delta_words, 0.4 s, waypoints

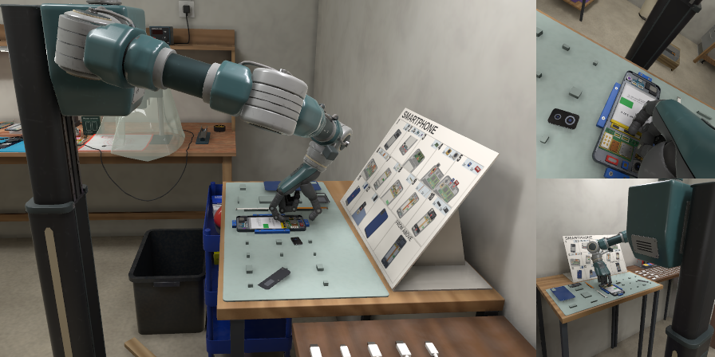R 80 442 946, 14 98 -14, -99 14 1, 37, tips 15 10 114, 16 82 113, 7 44 75, -10 40 66, -21 39 59. Base. Camera 1306, 1 33 94, 100 -2 0

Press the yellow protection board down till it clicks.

R right 1 down 13 tipright 2 open 2t500500500i498504505m500500500r500500500l500500500 B500500500
